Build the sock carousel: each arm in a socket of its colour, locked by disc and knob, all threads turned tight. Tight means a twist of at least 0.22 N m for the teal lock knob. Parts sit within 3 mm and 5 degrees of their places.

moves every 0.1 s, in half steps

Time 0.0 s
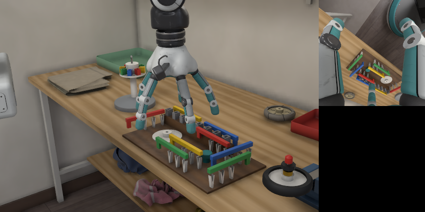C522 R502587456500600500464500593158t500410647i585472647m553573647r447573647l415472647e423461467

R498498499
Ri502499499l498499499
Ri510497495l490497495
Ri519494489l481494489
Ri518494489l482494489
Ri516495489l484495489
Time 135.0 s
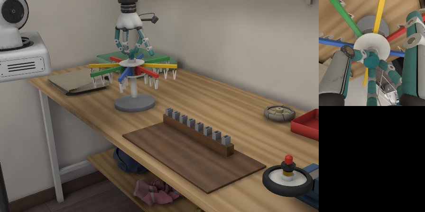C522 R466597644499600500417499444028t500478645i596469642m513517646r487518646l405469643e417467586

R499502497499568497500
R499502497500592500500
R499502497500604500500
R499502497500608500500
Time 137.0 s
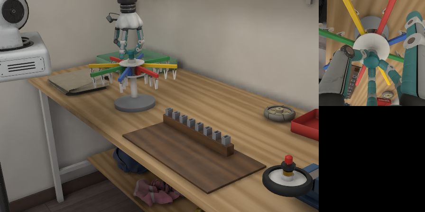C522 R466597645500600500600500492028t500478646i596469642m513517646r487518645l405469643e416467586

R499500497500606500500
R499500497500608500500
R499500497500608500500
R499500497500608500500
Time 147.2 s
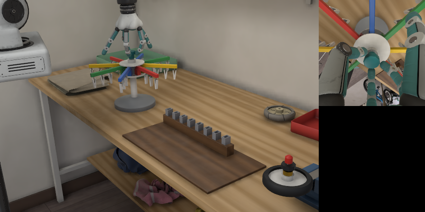C522 R466597644500600500552500415041t500471646i598468641m515523646r482523646l398467639e416467586

R499498497500396500500i511497492l494498495
R499498497500398500500i505499496l495498496
R499498497500398500500i507498493
R499498497500396500500i504499497m501500500l496499497
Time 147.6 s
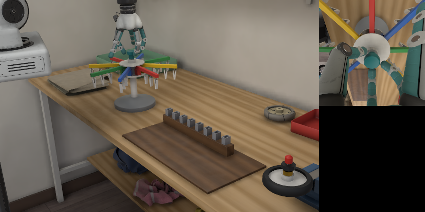C522 R466597644500600500597500476042t500471647i609465633m516523647r483524646l392465634e416467586

R499496497500396500500i504499496l496499496
R499496497500396500500i504499496l496499496
R499498497500398500500i503499497
R499498497500398500500
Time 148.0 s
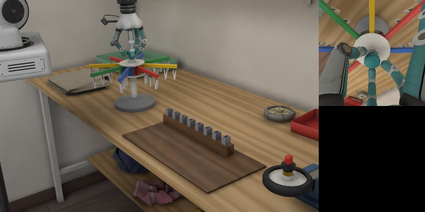C522 R466597644500600500586500551042t500471647i612464629m517523647r483524646l391465633e416466586

R499498497500396500500
R499498497500396500500
R499498497501396498500
R499498497501398498500
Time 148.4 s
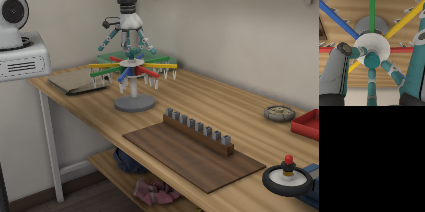C522 R466597644500600500524499597042t500471647i613463629m517523647r483524646l391465633e416466586

R497498497500398500500
R497498497500396500500
R499498496500396500500
R499498496500396500500
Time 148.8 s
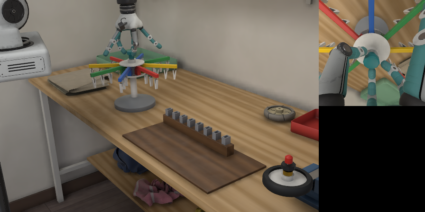C522 R466597644500600501449500586042t500471647i613463629m517523647r483524646l391465633e416466586

R499498497501396498500
R501498498501398498500
R499498497498398499500
R499498497498396499500
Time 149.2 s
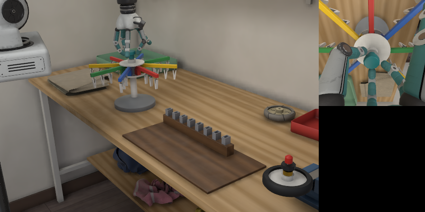C522 R466597644500600500403500525042t500471647i613463629m517523647r483524646l391465633e416466586

R499496497500396500500
R499496496502398501500
R501498496500400500500
R501498498501432498500
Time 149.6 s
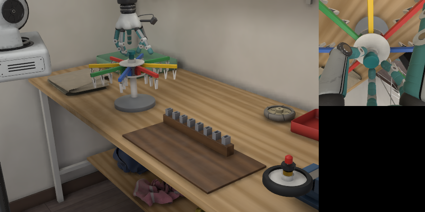C522 R466597644500600500413500450042t500471647i613463629m517523647r483524646l391465633e416466586

R498498499501472498500
hold
hold
R499498497501504503500t500501500m499499500
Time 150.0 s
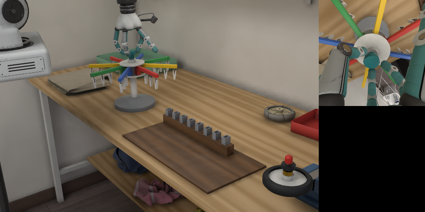C522 R466597644501600500420501440042t500471647i613463629m517523647r483524646l391465633e416466586

R499498497501506503500t500504500m497497500r502497500
R499498497499508502500t500505500m497496500
R499498497500512500500t500505500m497496500r502496500
R499498497500528500500t500505500m497496500r502496500
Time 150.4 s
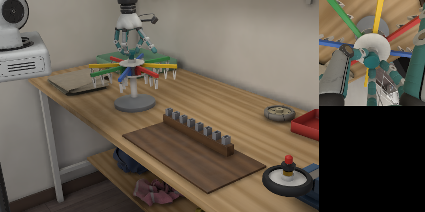C522 R466597644499600500416500445034t500475647i613463629m515520647r485521646l391465633e417467586

R499498496500546500500t500503500m497496500r502496500
R499500496500570500500t500499500m499500500r503497500
R497500497500592500500t500505497i499500501m497496497r502497498
R499500497500602500500t500515492i495501505m492490493r507490494l499499499
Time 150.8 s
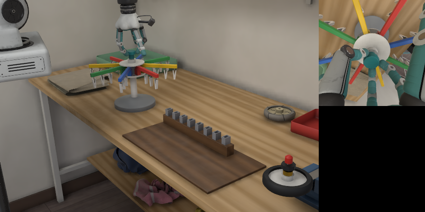C522 R466597644499600500400500493032t500475647i613463629m514518647r487520647l391465633e416466586

R499498497500604500500t500524486i494502505m488484489r509484489l502500501
R499498497500604500500t500525486i494502505m487483489r510482489l505501504
R499498497500602500500i494502505r510481489l506502505
R498498499499602502500i494502505l504502503
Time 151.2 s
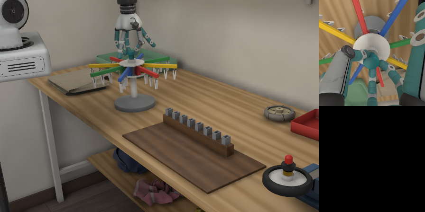C522 R466598644500600501424499565028t500478646i607465634m513517646r488520646l397466638e416466586

R498498499499604502500i494502505
R501498498498604499500i494502504l502501501
R501498498498604499500t500523486i494502504l503501502
R501498498500604500500r509480488l505501503
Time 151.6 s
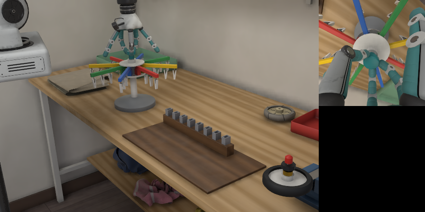C522 R466598644500600500492500600028t500478646i599468640m513517646r488520646l400468640e417467586

R501498498500604500500i495502503l505502503
R501498498500604500500
R501498496500604500500
R499498496500602500500i497501502l503501501
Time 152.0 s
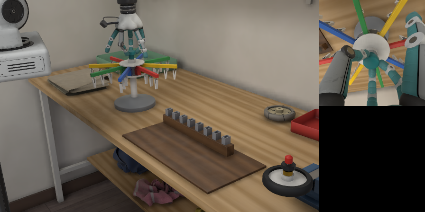C522 R466598645500600500565500576028t500478646i595470643m513517646r487519646l405469643e417467587

R499498496500602500500
R499498496500604500500l503501502
R499498496500604500500i499500500r508480489l504501502
R499498496499604502500
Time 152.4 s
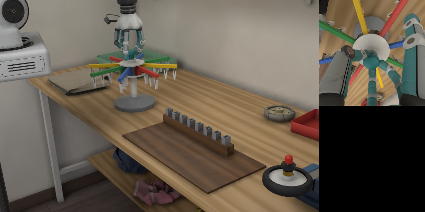C522 R466598645500600500600500509028t500478646i593470644m513517646r487519646l408470644e417467586

R499498496499604502500l502500500
R500498494500604500500i498500500l501500500
R497498495500604500500
R497498495499604502500i497501501
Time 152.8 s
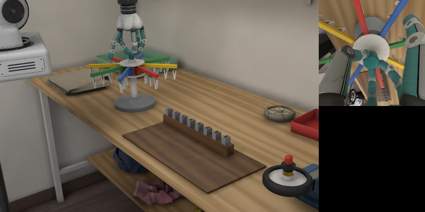C522 R466598645500600501577501436028t500478646i591470644m513517646r487519646l411471645e417467586

R497498495499602502500
R497498495498602499500
R497498495498604499500
R497498495500604500500
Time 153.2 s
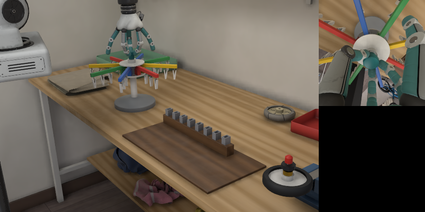C522 R466598644500600500509500400028t500478646i589471645m512517646r487519646l411471645e417467587

R496498494500604500500r508479488
R497498497500584500500
R497498497500544500500
hold
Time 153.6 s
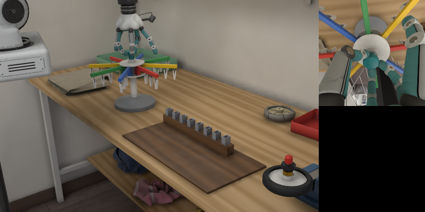C522 R466598644500600500453500412028t500478646i589471645m512517646r486519646l411471645e417467586

hold
R496498499500496500500t500519490m492487492r508484491
R496498499500494500500t500507496m497495497r503493497
R496498499502492501500t500499500m501500500r499500500
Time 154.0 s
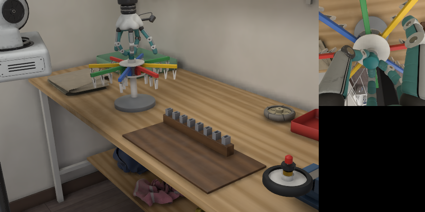C522 R466598644500600500454500411029t500477646i589471645m512518646r486519646l411471645e417467586

R496498499502486501500
R496498499500470500500m500501500r499501500
R498500499500452500500t500500499
R499500497500428500500t500498500m501501500r499502500
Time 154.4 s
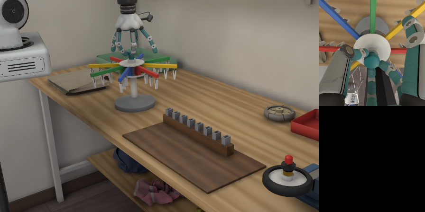C522 R466598644500600500474500404033t500476647i589471645m513520647r485520646l411471645e417467587

R499498497500408500500t500496499m503502499r498503500
R499496497500398500500t500496500
R499496497502396501500t500498500
R499498497502396501500i508497496m502502500l492497496
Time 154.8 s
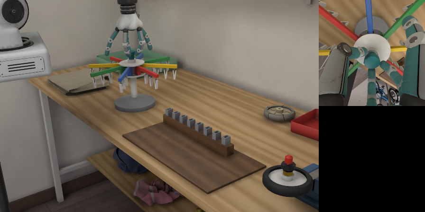C522 R466598644500600500545500411039t500472646i589471645m515522646r483522646l411471645e417467587

R499498497500396500500i513496493l485495491
R499498497500396500500t500499500i513496492m501501501r500501500l484495490
R499498497502398501500i513496491l486496490
R499498497502398501500i511496491l490497492
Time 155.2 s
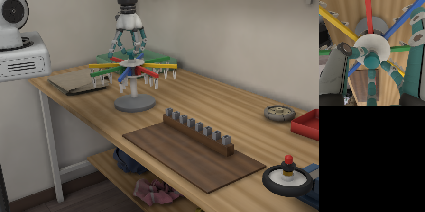C522 R466598644499600500595501469041t500471646i602467637m517523646r483523646l395466636e417467587

R499498497501396498500l493498494
R499498497501396498500i506498495l495498496
R499498497500398500500
R499498497500398500500
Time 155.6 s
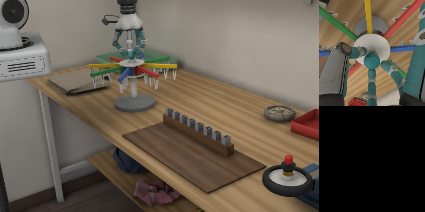C522 R466598644500600500589500545042t500471646i612464630m517523647r483523646l387463629e417467587

R499498497500396500500i501500499
R499498497500396500500
R499498497502398501500
R497498497502398501500
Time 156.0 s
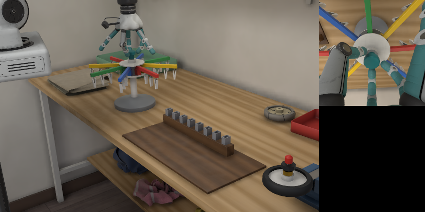C522 R466598645499600500532500595042t500471646i612464629m517523647r483523646l387463629e417467587

R499496496500396500500
R499496496501396498500
R499498497501396498500
R499498497500396500500
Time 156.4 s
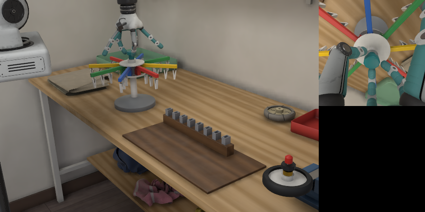C522 R466598644500600500456500590042t500471646i613463629m517523647r483523646l387463629e416467586

R499498497500398500500
R499498496502398501500
R499498496502396501500
R499498497500396500500
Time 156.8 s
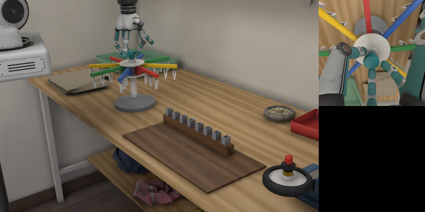C522 R466598644499600500405499532042t500471646i613463629m517523647r483523646l387463629e417467586

R499498497501398498500
R499498497501398498500
R499498497502396501500
R501498498502416501500
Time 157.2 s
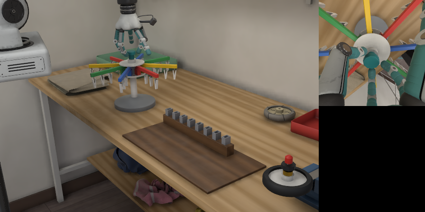C522 R466598644499600500410499456042t500471646i613463629m517523647r483523646l387463629e417467586

R501498498500458500500
hold
hold
hold
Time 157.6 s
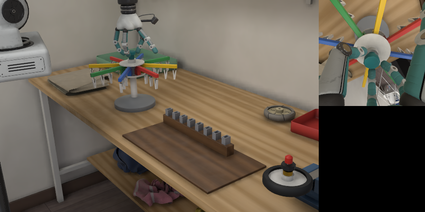C522 R466598644499600500420499440042t500471646i613463629m517523647r483523646l387463629e417467587

R497498495501502498500t500502500m498497500r501498500
R497498495501504498500t500504500m497496500r502497500
R499498497501508498500m497496500
R499498497500512500500t500504500m497495499r503497500
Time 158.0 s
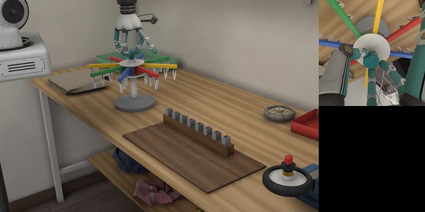C522 R466598644500600500417500444035t500474646i613463629m514520647r485521646l387463629e416467586

R499498497502528501500t500504500m497495500r503497500
R499498497502546501500t500500501m497496500r503497500
R499498497500570500500t500499500m500501500r501498500
R499500497500592500500t500509496i498500502m494494496r503493497l501501501
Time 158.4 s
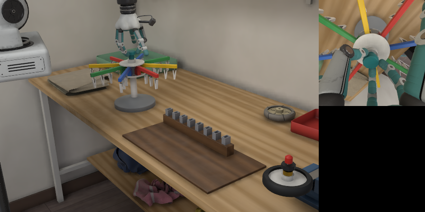C522 R466598644500600500401500483032t500474647i613463629m514518647r487520647l387463629e416466586

R498500499500602500500t500519490i496501503m490488491r508487492l504502504
R499498497500604500500t500524485i494502505m486482487r512481487l507502506
R499498497500604500500t500523487i494502505
R499498497500604500500t500522487i494502505l506502505
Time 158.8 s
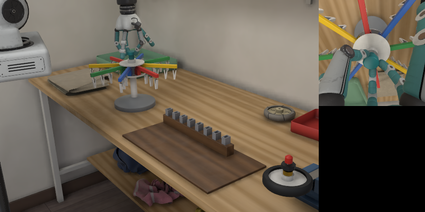C522 R466598644500600500418500558028t500478645i607465634m513517646r488520646l394465635e416467586

R499496497500604500500i494502505l506502505
R501496498500604500500i494502504l506502505
R501496498500604500500i494502504m486483488l506502504
R499496497500604500500i494502504l503501502
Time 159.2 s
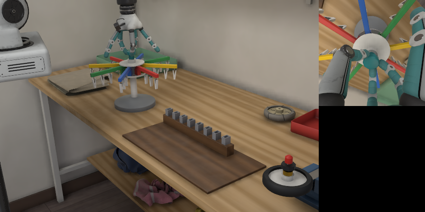C522 R466598644500600500483500599028t500478645i600467639m513517646r488520646l400468640e416467587

R499496496500604500500i493502504
R501496496500602500500i493502504l503501502
R499496496500602500500i493502504
R499496496500604500500
